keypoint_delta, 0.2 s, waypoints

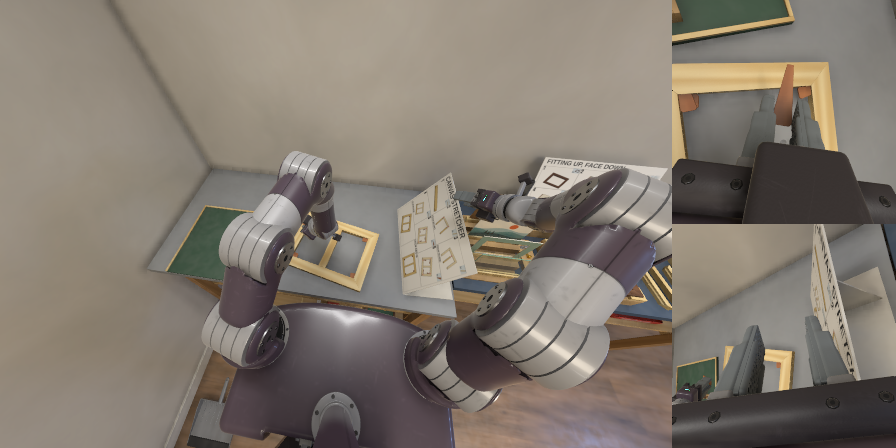R 400 537 457, -28 62 74, 86 50 -9, 40. L -114 751 500, -36 76 53, 59 -25 76, 19. Base. Camera 885, 0 83 56, 100 0 0

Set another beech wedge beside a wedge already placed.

R500500500501500500501500500 L534517535485512473502494505 B500500500
